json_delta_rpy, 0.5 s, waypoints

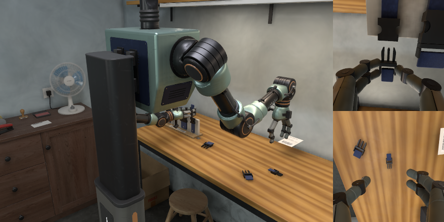R 581 -193 182, -1 0 -100, 100 -6 -1, 69, tips 0 -43 146, 12 42 146, -12 43 147. L 569 361 167, 100 -3 1, 3 100 0, 26, tips 0 20 144, 12 -23 146, -12 -23 146. Base. Camera -508 -817 724, 57 75 -33, 79 -61 -2

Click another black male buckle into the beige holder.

{"right": {"position": {"x": 0.2, "y": -0.3, "z": 0.0}, "grip": 0.54, "index": {"index_x": 0.0, "index_y": 0.4, "index_z": -0.1}, "middle": {"middle_x": 0.0, "middle_y": -0.1, "middle_z": 0.0}}, "left": {"position": {"x": 0.2, "y": -1.5, "z": -16.1}, "rotation": {"roll": 0.0, "pitch": 0.1, "yaw": 1.5}, "grip": 0.09, "thumb": {"thumb_x": 0.0, "thumb_y": -30.0, "thumb_z": -14.0}, "index": {"index_x": 0.0, "index_y": 27.3, "index_z": -11.4}, "middle": {"middle_x": 0.0, "middle_y": 27.8, "middle_z": -11.9}}, "base": {"forward": 0.0, "left": 0.1, "turn_left": 0.0}}
